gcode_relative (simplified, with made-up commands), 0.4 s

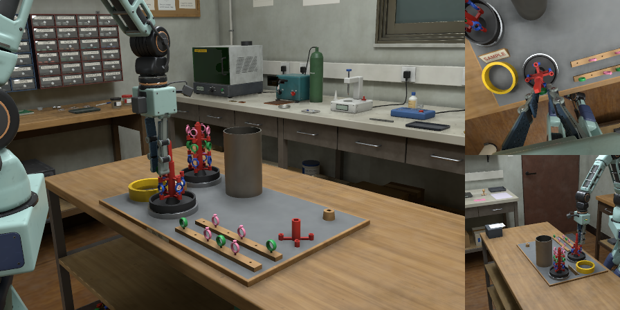R 342 261 135, 0 0 -100, 41 -91 0, 22. Base. Camera 215 -782 429, 27 93 -26, 96 -29 -3

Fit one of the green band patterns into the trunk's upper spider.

G91 G1 X0.0 Y0.1 Z-0.3 A0.0 B0.0 C0.0 S34.7
